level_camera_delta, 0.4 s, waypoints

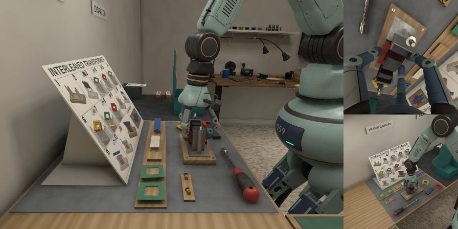R 65 253 594, -6 100 -1, -100 -6 -1, 49, tips 0 -54 147, 18 12 150, -18 12 149. Base. Camera 311, 1 31 95, 100 -3 0

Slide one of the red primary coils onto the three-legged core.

R500504500500500499505t500492500i505503500m495503500 B499499500
